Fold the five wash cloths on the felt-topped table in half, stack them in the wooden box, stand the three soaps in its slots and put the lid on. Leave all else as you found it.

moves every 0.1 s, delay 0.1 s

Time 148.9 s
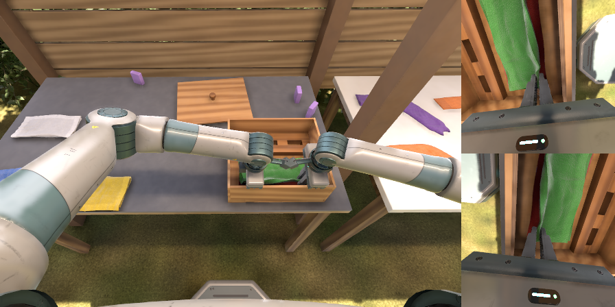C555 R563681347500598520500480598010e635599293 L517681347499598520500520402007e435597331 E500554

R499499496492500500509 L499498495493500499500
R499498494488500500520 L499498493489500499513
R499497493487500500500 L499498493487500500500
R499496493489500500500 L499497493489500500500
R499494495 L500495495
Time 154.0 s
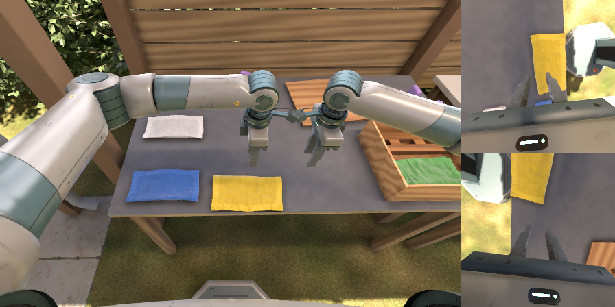C555 R564651351501600500500500600039e636584304 L518651351500600500500500400040e436580337 E500554

B501510500
hold
hold
hold
hold
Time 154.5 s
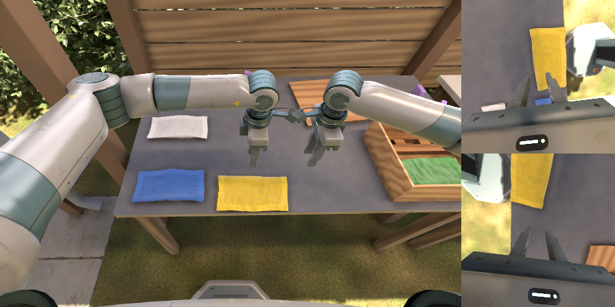C555 R563651351500600500499500600039e633584304 L517651351500600500500500400040e433580337 E500554

hold
hold
hold
hold
hold
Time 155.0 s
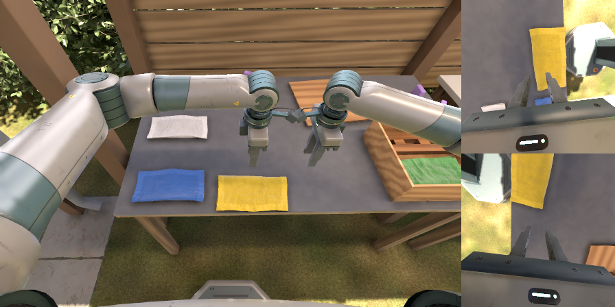C555 R563651351500600500499500600039e634584305 L517651351500600500500500400040e434580337 E500554

hold
hold
R493506499499500500503 L493507499499500500500
R487515498498500500500 L486515499498500500500
R480525498497500500500 L478525499497499500500
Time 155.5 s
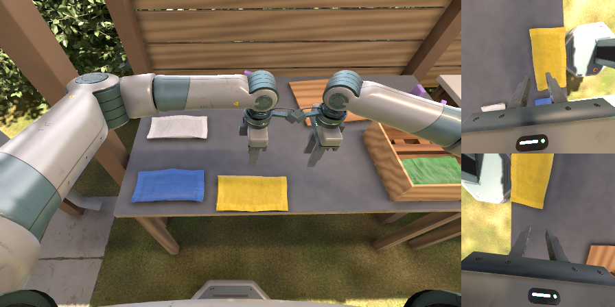C555 R562652351500600500499500600042e633585305 L517652351500600500500500400040e433580337 E500554

R474532497496500500500 L473531499496499500503
R470536497495499500500 L469536499495499500500
R468539497495499500500 L467540499495500500500
R469539497495499500500 L467540499495500500500
R471538496496500500500 L468538499495499500500
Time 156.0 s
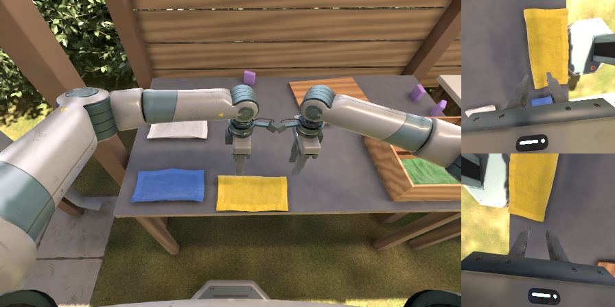C555 R552666351500600493499507600042e625592309 L506666351500600494501494400043e426586334 E500554

R474533497496500500500 L473533499496499500500
R478527497497500500500 L477528499497499500500
R485517498 L485518499498500500500
hold
R497503499
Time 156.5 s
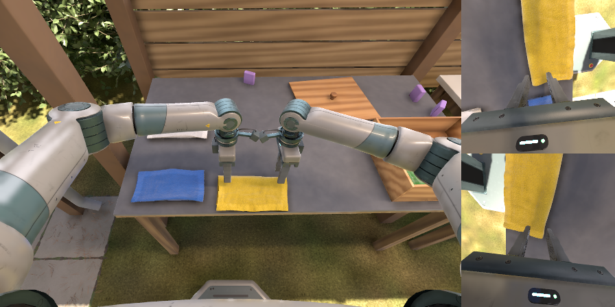C555 R544677350500599488499512599042e615600312 L497678351500599488502488401043e419593330 E500554

hold
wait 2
L499499499
L499500499
R500504498 L499504499
R500509497 L500510499
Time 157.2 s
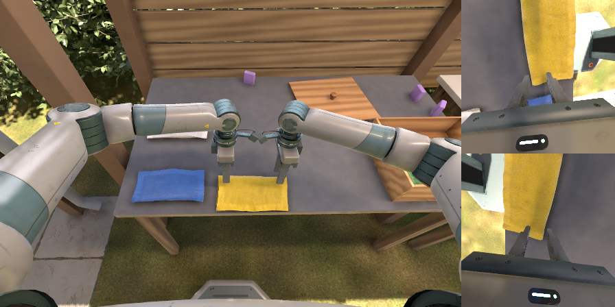C555 R543678350500599488499512599042e614601312 L496678351500599488501488401043e419593330 E500554

R500516497 L500516499
R500519498 L500519500
R500519498 L499520500
R500517499 L499517499
R500511498 L499511499
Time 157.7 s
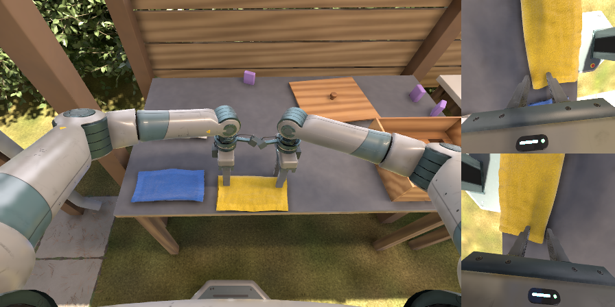C555 R544685349500599488499512599042e613603311 L496685351500599488502488401043e420596329 E500554

R499506499
hold
hold
R500499499
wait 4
R500499499
hold
hold
L500500499
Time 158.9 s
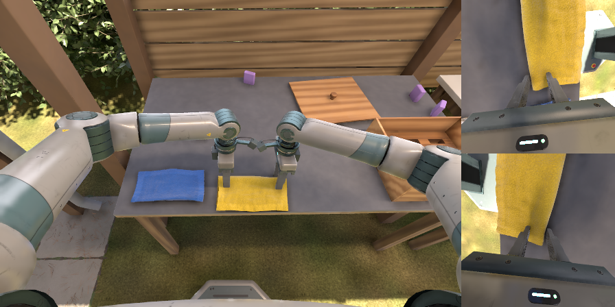C555 R544687349500599488499512599042e613605310 L496687351500599488501488401043e420598329 E500554

R500501499 L500501498
R500502499 L500503498
R500503498 L499503498
R499503498 L499503499
R499503498 L499503499
R500502498500500500495 L499502498500500500494
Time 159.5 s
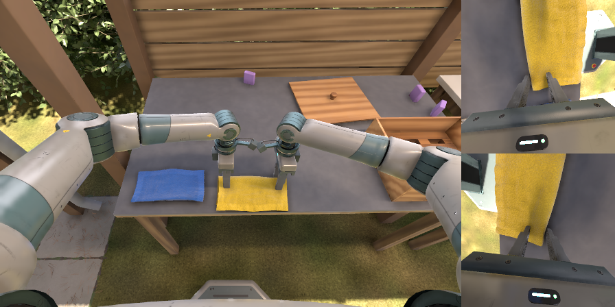C555 R544688349500599488499512599041e613605310 L497688351500599488501488401043e421598328 E500554

R500502496 L500501496
R500501495500500500491 L500501495500500500492
R500502494 L500501494
R499502494500500500493 L499502493500500500492
R499502493 L499502493
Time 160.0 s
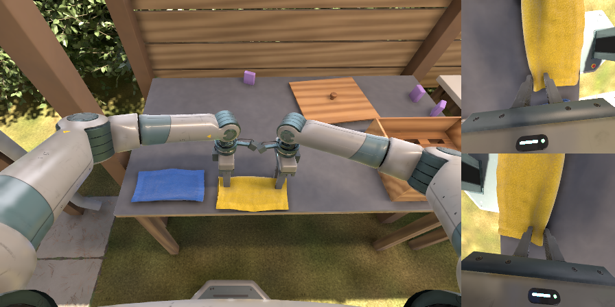C555 R544688348500599488499512599023e613605310 L497688351500599488501488401022e421598328 E500554

R500502493500500500492 L499502493500500500493
R500501492 L499502492
R500502492500500500494 L499502493500500500493
R500502492 L499501492
R500502492500500500494 L499502491500500500494
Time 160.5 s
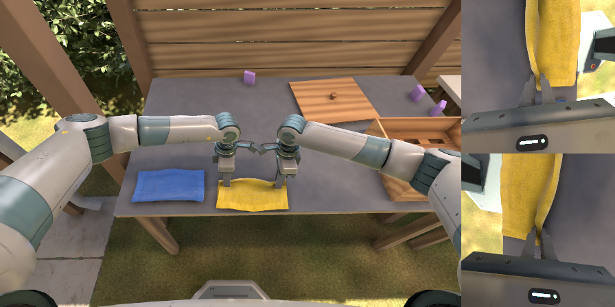C555 R544688347500599488499512599012e614606309 L497688349500599488501488401012e420599328 E500554

R500502491500500499494 L499502491500500500494
R500502492 L499502492500500500495
L499501494499500500495
L498502495499500500495
R500502496499500500500 L498502497499500500495
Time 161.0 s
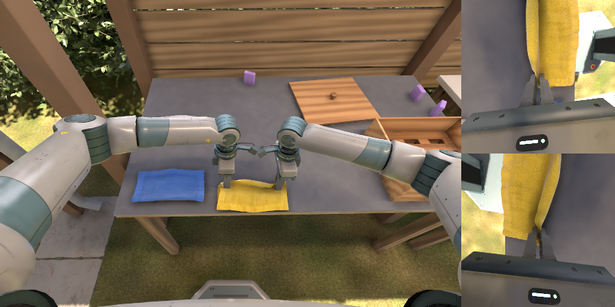C555 R543688345500599489499511599008e614606309 L497687347500599489501489401009e419599328 E500554

L498502497
hold
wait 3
R501494497 L498496497
R501487497 L499488497
R501478497 L499479497
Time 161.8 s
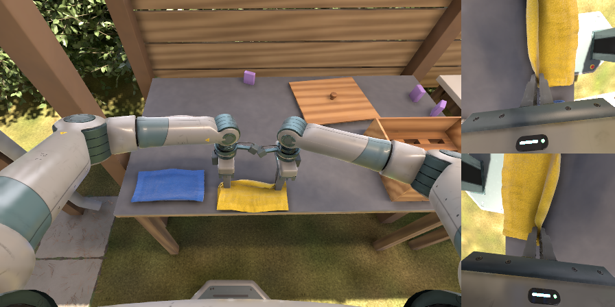C555 R543687345500599488498512599008e614606309 L497687347501599488501488401007e419599328 E500554

R501472498 L500473498
R501466499501500500500 L500467499501500500500
R501463499 L501463499
R502460499 L501460498
R503459498 L502459497
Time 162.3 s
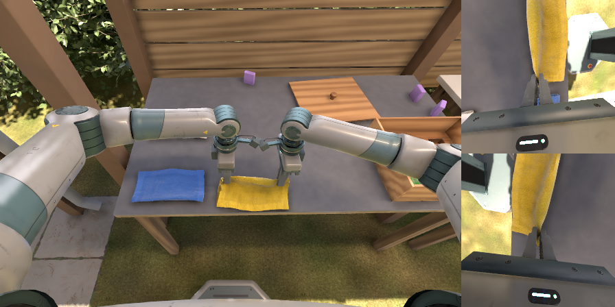C555 R544677344500599489499511599008e617601310 L497677346501599489501489401005e417594330 E500554

R504457498 L503457497
R504456497 L504456497501500501500
R505455497501500500500 L505455497
R506455496502500500500 L506456496502500500500
R510456496503501499500 L509456494503500500500
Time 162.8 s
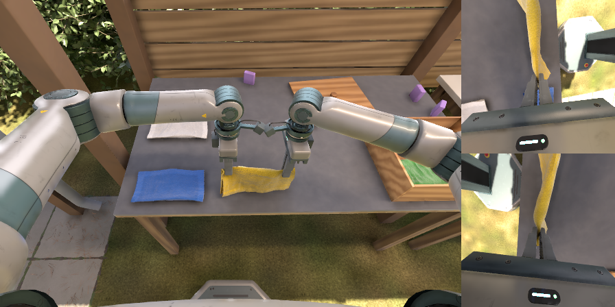C555 R545660344500599489499511599008e621594311 L499660345500599490501490401005e416585333 E500554

R512457494503501499500 L511457493504500500500
R515458494504501500500 L515458492504501500500
R518460493504500500500 L517460491504501500500
R519463493503500500500 L519464490
R520465492503500500500 L519466490503500500500
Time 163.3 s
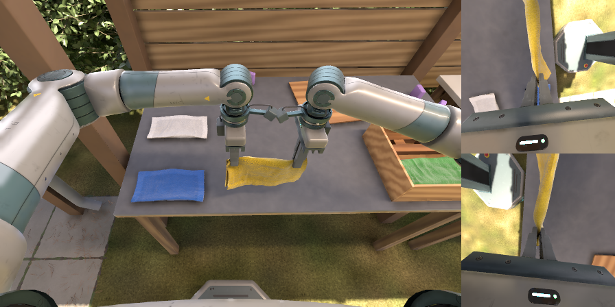C555 R550643342500600495500505600008e627586310 L504643343500600495501495400005e419576336 E500554

R519468492 L519469490503500500500
R518471492503500499500 L518471490503500500500
R517475493 L516475490503500500500
R514479494502500499500 L514479492
R510485495 L509486494502500500500
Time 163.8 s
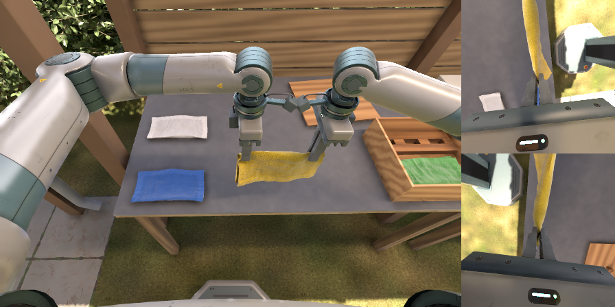C555 R558631340500600499500501600008e634579307 L511631340500600499501499400005e427570339 E500554

R505491497501500500500
hold
L499498499
hold
hold
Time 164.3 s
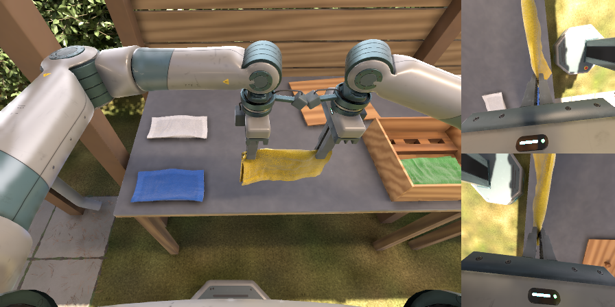C555 R561628339500600500500500600008e636577305 L514628339500600500501500400005e429568340 E500554

hold
hold
hold
hold
hold
B500497500
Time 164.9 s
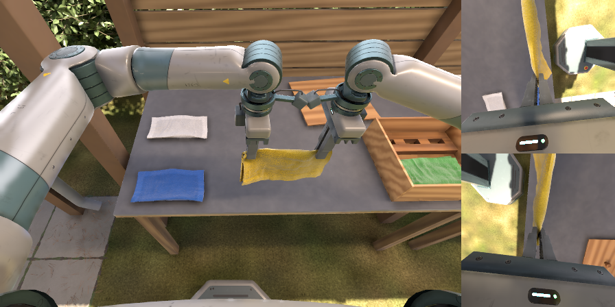C555 R561628339500600500500500600008e636577305 L514628339500600500501500400005e429567340 E500554

B500491500
B500484501
B500477501
R502500499 B500470500
B500464500
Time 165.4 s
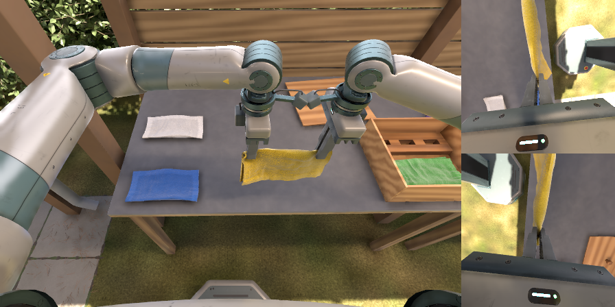C555 R561628339500600500500500600008e636577305 L514628339501600500501500400005e429567340 E500554

B500458501
B500453501
B501448501
B501443501
B500439501
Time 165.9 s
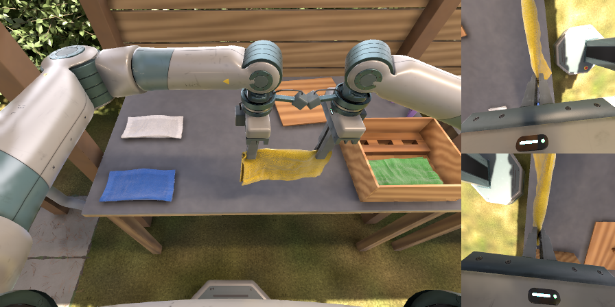C555 R561628339500600500500500600008e634577305 L514628339500600500501500400005e427567340 E500554

B500435501
B500433502
B501430502
B500429501
B501428501
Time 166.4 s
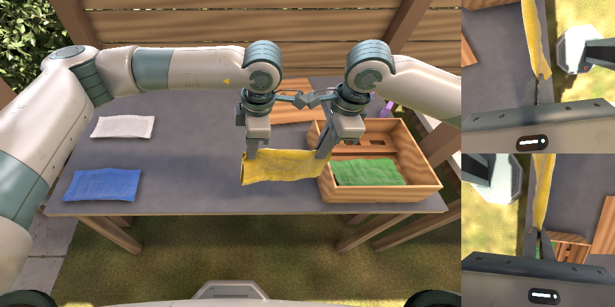C555 R561628339500600500500500600008e633577305 L514628339500600500501500400005e426567340 E500554

B500429501
B500429502
B500431501
B501432502
B501435501
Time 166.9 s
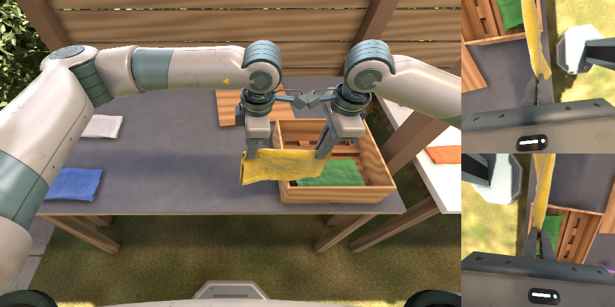C555 R561628339500600500500500600008e633577305 L514628339500600500501500400005e426567340 E500554

B500438501
B500443501
B500447501
B500452501
B500458501
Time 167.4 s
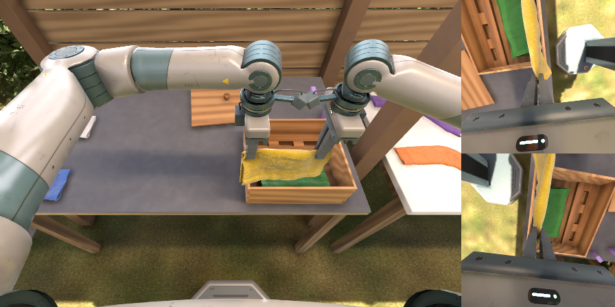C555 R560628339500600500500500600008e633577305 L514628339500600500501500400005e426567340 E500554

B500464501
B501470500
B500476500
B500483501
B500491501
